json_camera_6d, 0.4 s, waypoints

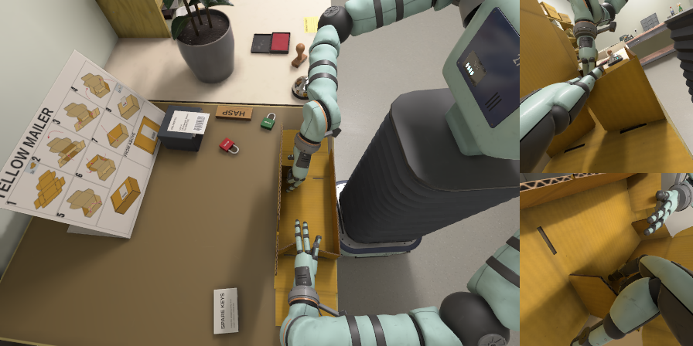R 83 2 713, -33 19 92, -9 97 -23, 58, tips 13 -8 104, 13 88 104, 5 37 62. L 130 206 640, 34 -4 94, 25 97 -5, 25, tips 49 -86 62, 22 -120 82, 4 -128 86. Base. Camera 680, -7 -43 -90
{"right": {"position": [0.083, 0.002, 0.713], "rotation": [0.938, 0.159, 0.307, -0.087, 0.968, -0.234], "gripper": 0.058, "thumb": [0.013, -0.008, 0.104], "index": [0.013, 0.088, 0.104], "middle": [0.005, 0.037, 0.062]}, "left": {"position": [0.130, 0.206, 0.640], "rotation": [0.905, -0.255, -0.340, 0.253, 0.966, -0.051], "gripper": 0.025, "thumb": [0.049, -0.086, 0.062], "index": [0.022, -0.120, 0.082], "middle": [0.004, -0.128, 0.086]}, "base": [0.000, 0.000, 0.000]}

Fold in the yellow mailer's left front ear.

{"right": {"position": [0.082, -0.002, 0.696], "rotation": [0.941, 0.224, 0.255, -0.085, 0.884, -0.460], "gripper": 0.042, "thumb": [0.013, 0.003, 0.099], "index": [0.013, 0.077, 0.101], "middle": [0.005, 0.037, 0.061]}, "left": {"position": [0.131, 0.209, 0.646], "rotation": [0.895, -0.270, -0.354, 0.264, 0.962, -0.066], "gripper": 0.023, "thumb": [0.047, -0.087, 0.063], "index": [0.022, -0.120, 0.082], "middle": [0.000, -0.126, 0.089]}, "base": [0.000, 0.000, 0.000]}
